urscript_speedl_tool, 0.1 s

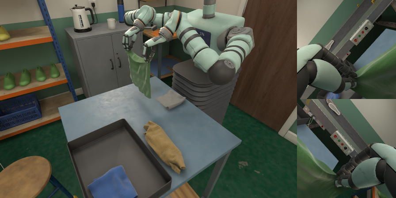R -109 317 861, -20 97 -14, -78 -24 -58, 0, tips 13 31 106, 17 43 106, 5 43 106. L -7 309 697, -21 97 -11, 86 24 45, 0, tips 11 -32 105, 18 -42 105, 4 -41 105. Base. Camera 576, -1 60 80, 100 1 0

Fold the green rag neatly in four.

speedl(in_tool([0.000, 0.000, 0.000, 0.00, 0.00, 0.00]), a=5) # right
rq_move(255) # right
set_thumb([0.000, 0.000, 0.000]) # right
set_index([0.000, 0.000, 0.000]) # right
set_middle([0.000, 0.000, 0.000]) # right
speedl(in_tool([0.000, 0.000, 0.000, 0.00, 0.00, 0.00]), a=5) # left
rq_move(255) # left
set_thumb([0.000, 0.000, 0.000]) # left
set_index([0.000, 0.000, 0.000]) # left
set_middle([0.000, 0.000, 0.000]) # left
set_base([0.000, 0.000, 0.00])
